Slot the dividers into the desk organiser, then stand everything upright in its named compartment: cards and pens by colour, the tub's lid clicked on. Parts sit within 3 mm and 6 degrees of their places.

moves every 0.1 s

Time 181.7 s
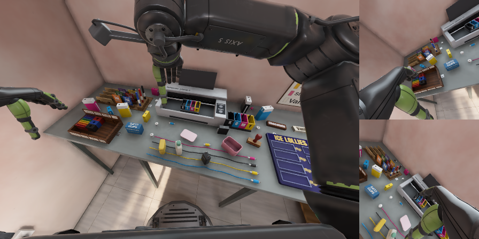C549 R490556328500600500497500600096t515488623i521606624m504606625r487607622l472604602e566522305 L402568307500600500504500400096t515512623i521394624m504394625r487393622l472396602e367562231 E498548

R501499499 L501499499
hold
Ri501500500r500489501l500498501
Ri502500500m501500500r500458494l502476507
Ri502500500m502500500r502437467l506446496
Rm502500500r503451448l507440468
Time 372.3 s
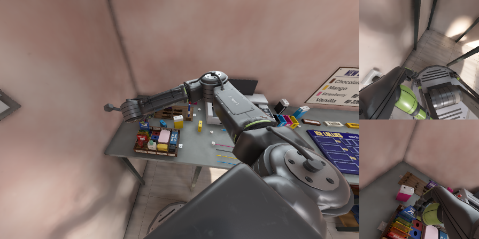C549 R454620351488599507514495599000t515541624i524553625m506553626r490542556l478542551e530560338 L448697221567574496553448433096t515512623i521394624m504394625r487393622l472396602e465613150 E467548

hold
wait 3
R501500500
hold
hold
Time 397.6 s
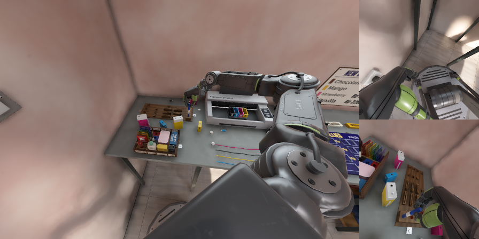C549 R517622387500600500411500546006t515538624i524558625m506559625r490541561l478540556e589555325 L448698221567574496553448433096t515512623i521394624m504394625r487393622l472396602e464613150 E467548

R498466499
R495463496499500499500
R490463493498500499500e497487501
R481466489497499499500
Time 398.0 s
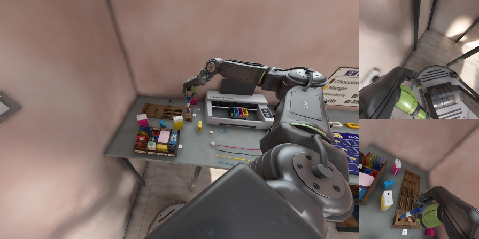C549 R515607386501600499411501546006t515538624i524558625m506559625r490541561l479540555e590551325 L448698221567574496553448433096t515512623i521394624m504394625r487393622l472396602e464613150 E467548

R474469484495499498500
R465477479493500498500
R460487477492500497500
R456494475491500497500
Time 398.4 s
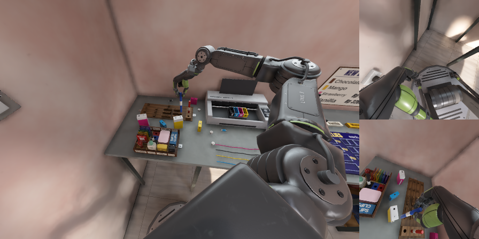C549 R501597377504599490411508545006t515538624i524558625m506559625r490541561l479540555e582546329 L448697221567574496553448433096t515512623i521394624m504394625r487393622l472396602e464613150 E467548

R455496474491500497500
R455497473491500497500e467490513
R455498472491500498500e465490512
R456500473492500498500
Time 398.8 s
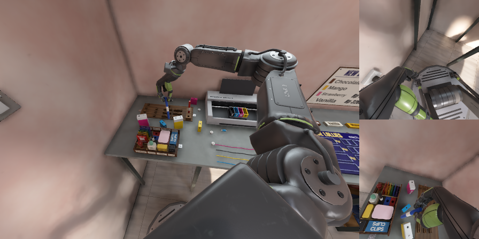C549 R482596366508597477412518544006t515538624i524558625m506559625r490541561l479540555e568543335 L448698221567574496553448433096t515512623i521394624m504394625r487393622l472396602e464613150 E467548

R458506475492500498500
R464514478493500498500
R471524482494501498500
R480530487496501499500e480510504
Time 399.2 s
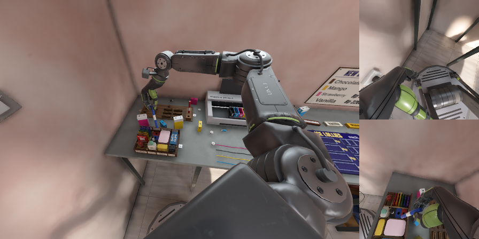C549 R467602356511594466413525542006t515538624i524558625m506559625r490541561l479540555e554545339 L448698221567574496553448433096t515512623i521394624m504394625r487393622l472396602e465613150 E467548

R488533492498500500500e486513503
R495528496e492511502
R498520498500500500500
R500509500
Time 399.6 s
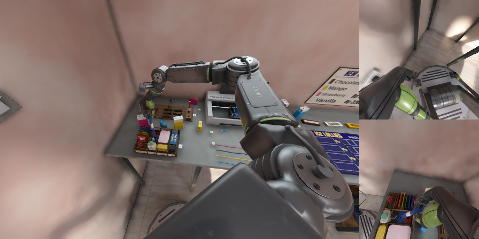C549 R463614354511593465413527541006t515538624i524558625m506559625r490541561l479540555e550549339 L448698221567574496553448433096t515512623i521394624m504394625r487393622l472396602e464613150 E467548

hold
hold
R500498499
R500499499
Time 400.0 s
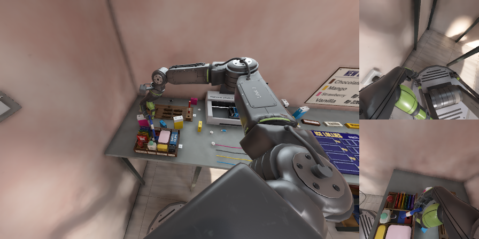C549 R463615354511593465413527541006t515538624i524558625m506559625r490541561l479540555e550550339 L448698221567574496553448433096t515512623i521394624m504394625r487393622l472396602e464613150 E467548

R500502499
R500505499
R500506499
R501505499
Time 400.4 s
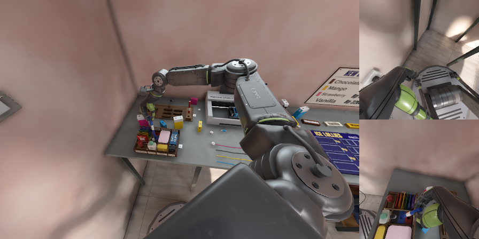C549 R463617354511593465413527541006t515538624i524558625m506559625r490541561l479540555e550551340 L448698221567574496553448433096t515512623i521394624m504394625r487393622l472396602e464613150 E467548

R501504499
R500504500
R499503502
R499501502500500501500
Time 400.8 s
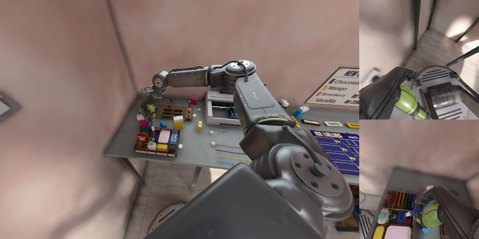C549 R463619354511593465413526541006t515538624i524558625m506559625r490541561l479540555e549552340 L448698221567574496553448433096t515512623i521394624m504394625r487393622l472396602e464613150 E467548

R500500499502500501500
R502500495506500502500
R504499489510500503500
R505498485511500503500
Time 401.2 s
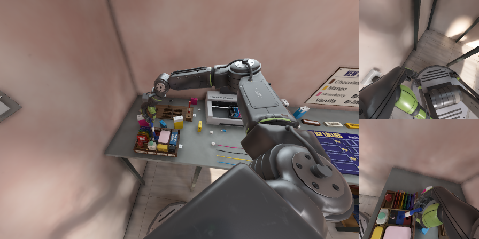C549 R464620352508596474412519543006t515538624i524558625m506559625r490541561l479540555e553550339 L448698221567574496553448433096t515512623i521394624m504394625r487393622l472396602e465613150 E467548

R503498488507500502500
hold
hold
hold
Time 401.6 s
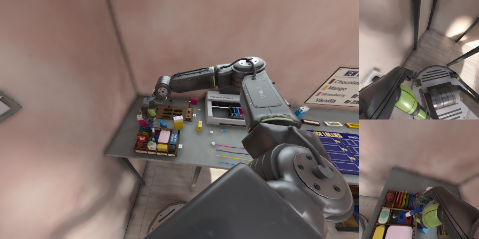C549 R464619350507597478412516544006t515538624i524558625m506559625r490541561l479540555e555549339 L448698221567574496553448433096t515512623i521394624m504394625r487393622l472396602e464613150 E467548

hold
R501499499
hold
hold
hold
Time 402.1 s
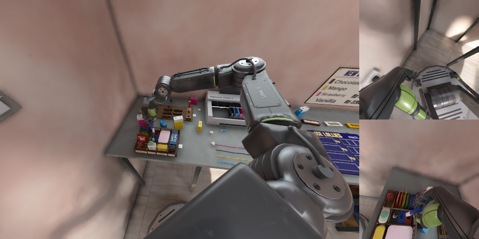C549 R465619350507597478412517544006t515538624i524558625m506559625r490541561l479540555e555549339 L448698221567574496553448433096t515512623i521394624m504394625r487393622l472396602e464613150 E467548

R504501490508500502500
R507503481515500504500e515491497
R506505480514500505500
R504507486510500504500t501502500
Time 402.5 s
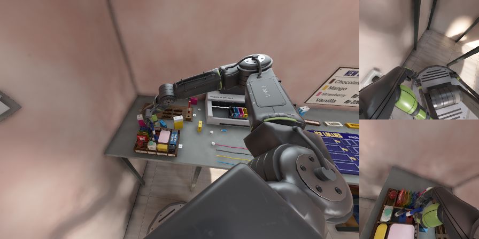C549 R466621345503600494411505546006t515538624i524558625m506559625r490541561l479540555e559547338 L448698221567574496553448433096t515512623i521394624m504394625r487393622l472396602e464613150 E467548

R501510492506500502500t500501500i500499500
R500510496503500501500t500499500i500501500m500501500
R500507498t500497500i500503500m500504500
R500500500t500496500i500505500m500505500
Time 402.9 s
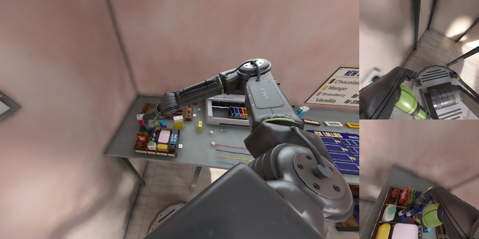C549 R467625343500600499411501546009t515536624i524559625m506560625r490541561l479540555e560550338 L448698221567574496553448433096t515512623i521394624m504394625r487393622l472396602e464613150 E467548

R500491500501500500500t500495500i500503500m500503500r500500501
R502482501t500495500i500503500m500502500r500500502l500500502
R508478507500499500500t500496500r500499503l500499503e511485496
R514477515500498500500i500502501m500501501r500499503e518483494
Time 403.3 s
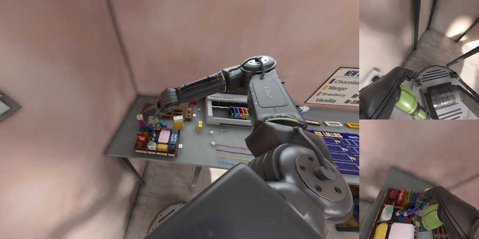C549 R468618345500600500411500546018t515530624i524564625m506564625r490541563l479540557e562546337 L448697221567574496553448433096t515512623i521394624m504394625r487393622l472396602e465613150 E467548

R523482524500497500500r500500502l500500502
R529489530500495500500r500500502l500500502
R534496535500495500500t500499500
R535499537500495500500
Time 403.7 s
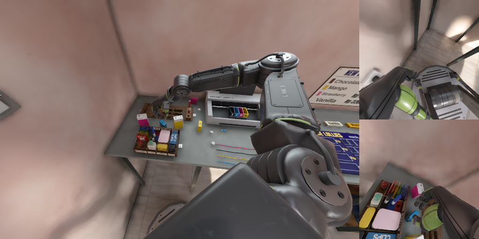C549 R480613357500600500408500540020t515529624i524565626m506565626r490540566l478539559e574544334 L448697221567574496553448433096t515512623i521394624m504394625r487393622l472396602e464613150 E467548

R536500537500494500500
R535500537500494500500e518506492
R535500537500494500500e513506494
R535501537501494500500e509508496
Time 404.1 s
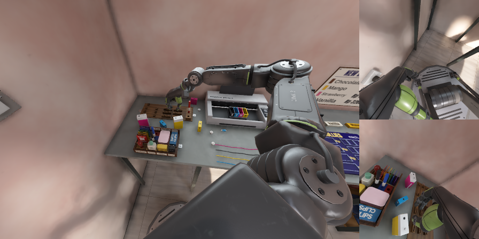C549 R495614373500600499406500533021t515529624i524565626m506565626r490540566l478539560e581548330 L448698221567574496553448433096t515512623i521394624m504394625r487393622l472396602e464613150 E467548

R535501537501495500500e505509498
R535500536501495500500e501507500
R534500535500494500500
R531500532500495500500
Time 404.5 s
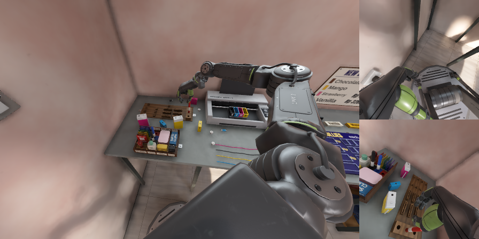C549 R509614387499600500404499527021t515529624i524565626m506565626r490540566l478539560e582551330 L448697221567574496553448433096t515512623i521394624m504394625r487393622l472396602e464613150 E467548

R522500524501496499500
R514499516501497499500
R506499507
hold
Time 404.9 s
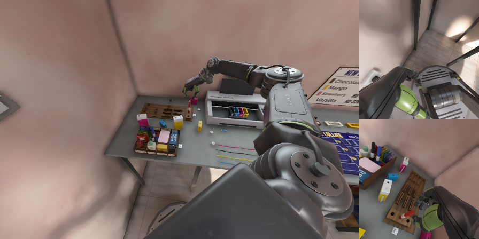C549 R518615396500600500402500521021t515529624i524565626m506565626r490540566l478539560e580553331 L448697220567574496553448433096t515512623i521394624m504394625r487393622l472396602e464613150 E467548

hold
hold
hold
R499507500
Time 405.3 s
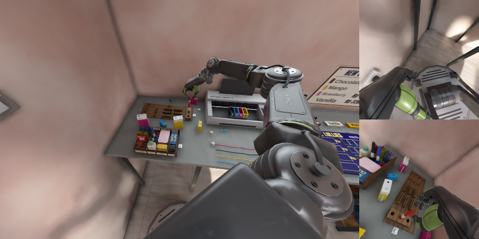C549 R518615396500600500402500521021t515529624i524565626m506565626r490540566l478539560e580553331 L448697221567574496553448433096t515512623i521394624m504394625r487393622l472396602e464613150 E467548

R498514499
R498518499
R498517500t500504501i500494500m501495500
R499514499
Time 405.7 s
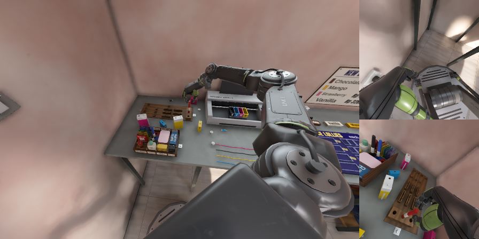C549 R518623396500600500402500521016t515530625i524562626m506562626r490540566l478539560e578556332 L448697220567574496553448433096t515512623i521394624m504394625r487393622l472396602e464613150 E467548

R499510499t500505500i500494500m500494500
Ri500498499m500498499
R500501499t501506499i499496499m500497499r500500498l501500498
R500499499t500503499i499498499r499500500l501500500
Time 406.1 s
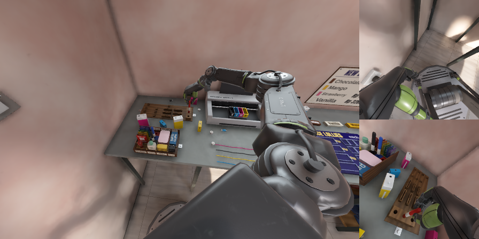C549 R518625396500600500402500521007t515535624i524558625m507558625r490540565l479539559e578557332 L448697221567574496553448433096t515512623i521394624m504394625r487393622l472396602e464613150 E467548

Rt500504499i499497500r500500498l500500498
Rm500498500r500500498l500500498
Ri500497499r500500497
R499497499i500497499l500501498
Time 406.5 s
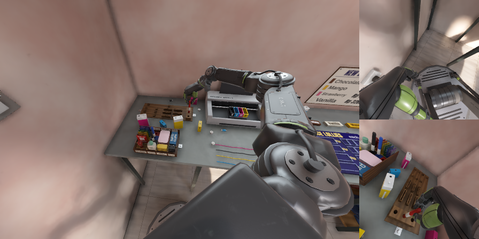C549 R518625396500600500402500521006t514535624i524557625m507556625r490540563l479539557e578557332 L448697221567574496553448433096t515512623i521394624m504394625r487393622l472396602e464613150 E467548

R500489499t501504499r500501498
R499480499e503489499
R495471498500500499500
R488467497499499498500
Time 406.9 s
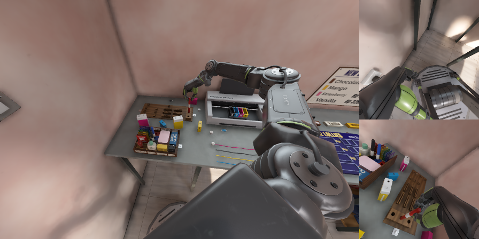C549 R517616396501600500402501521006t515536624i524557625m507556625r490541561l478540556e579554331 L448698220567574496553448433096t515512623i521394624m504394625r487393622l472396602e464613150 E467548

R475471494497497497500
R464478491496496496500
R464486491497497496500
R470492492497497497500e478492507
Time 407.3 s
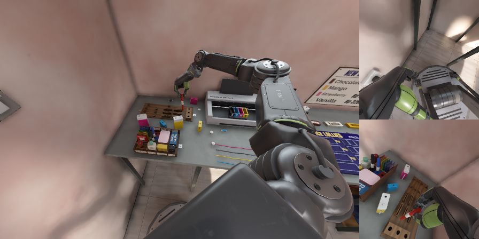C549 R504608392506600495402507516006t515536624i524557625m507556625r490541561l478540556e571550335 L448698220567574496553448433096t515512623i521394624m504394625r487393622l472396602e464613150 E467548

R474495493497497498500
R473495491497497497500
R464494486496497496500
R455492480495495495500
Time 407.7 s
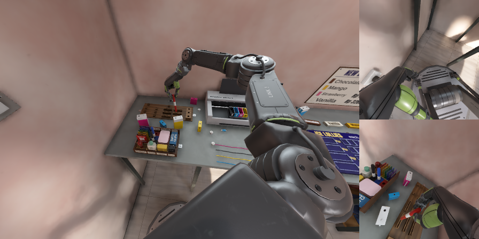C549 R490606388511599490401512511006t515536624i524557625m507556625r490541561l478540556e560548338 L448698220567574496553448433096t515512623i521394624m504394625r487393622l472396602e464613150 E467548

R452492473495494494500e460491506
R454492469495495494500e464491503
R463492469495496495500e473492500
R473493472496496496500e479494500
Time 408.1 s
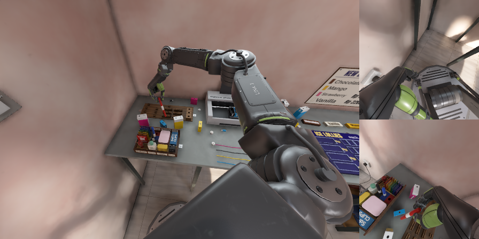C549 R473603375520597483402521502006t515536624i524557625m507556625r490541561l478540556e546544339 L448698221567574496553448433096t515512623i521394624m504394625r487393622l472396602e465613150 E467548

R482495477497497497500e485495500
R485497480497498498500e489496499
R482501476497497497500
R477505470496496496500
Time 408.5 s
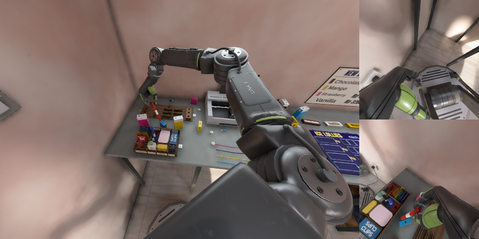C549 R465603366526595480403525497006t515536624i524557625m507556625r490541561l478540556e539543339 L448698221567574496553448433096t515512623i521394624m504394625r487393622l472396602e464613150 E467548

R477516470496496496500
R482526476497497497500
R490527486
R497521495499500500500
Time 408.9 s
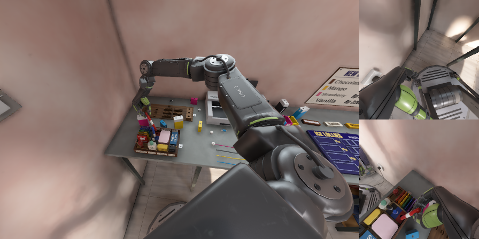C549 R459613357530593478405529492006t515536624i524557625m507556625r490541561l478540556e532547339 L448698221567574496553448433096t515512623i521394624m504394625r487393622l472396602e465613150 E467548

R501511499e497502500
R501503499e498498500
Rt502504499i499497499m499498499l501500499e501500500
hold
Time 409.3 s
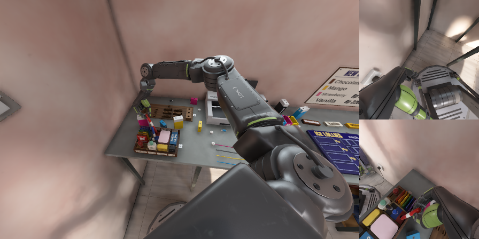C549 R459615357530593477405529492006t515536624i524557625m506556625r490541561l479540555e532548339 L448698221567574496553448433096t515512623i521394624m504394625r487393622l472396602e465613150 E467548

hold
hold
hold
R500502500498501500500
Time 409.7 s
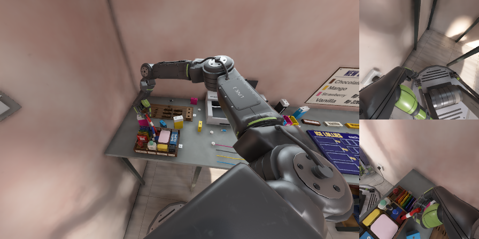C549 R459615357530593477404529493005t515536624i524557625m506555625r490541561l479540555e532548339 L448698221567574496553448433096t515512623i521394624m504394625r487393622l472396602e465613150 E467548

R500505501495501500500
R500506500
R500505500
R500504500
